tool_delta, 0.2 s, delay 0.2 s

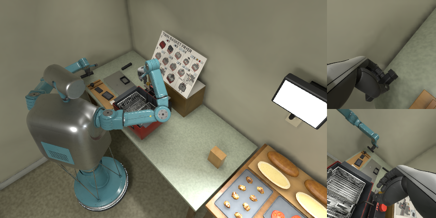R -139 1006 1036, 0 100 0, -56 0 83, 18, tips 16 30 125, 22 63 125, 4 63 125. L -656 1282 1406, 0 100 0, 51 0 -86, 15, tips 15 -32 123, 21 -63 125, 4 -63 125. Base. Camera 2139, -1 78 62, 100 1 0

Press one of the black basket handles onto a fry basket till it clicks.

R500500500500500500501t500499500i500500500m500500500 L504503487500500500485t503474489i499517493m500509496 B500500500
